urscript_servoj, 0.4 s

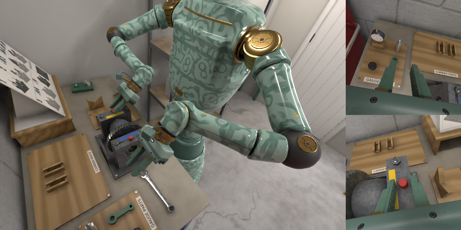R joints 67 30 -106 121 39 -106 -43, 438 -94 986, 77 1 -64, 1 -100 0, 27. L joints 53 58 -69 123 47 -82 -87, 502 252 1052, 72 0 -70, 0 -100 0, 27. Torso joints 445. Base. Camera 588 489 1501, -48 -55 -68, -81 57 11
servoj([1.1749, 0.5284, -1.8564, 2.1090, 0.6812, -1.8528, -0.7480]) # right
rq_move(192) # right
servoj([0.9250, 1.0092, -1.2026, 2.1416, 0.8222, -1.4350, -1.5178]) # left
rq_move(192) # left
set_torso([0.445])
set_base([0.000, 0.000, 0.0000])

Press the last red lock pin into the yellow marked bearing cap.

servoj([1.3197, 0.6833, -1.8154, 2.2268, 0.7972, -1.7778, -0.8559]) # right
servoj([0.9276, 1.0077, -1.2016, 2.1438, 0.8265, -1.4410, -1.5164]) # left
set_torso([0.444])
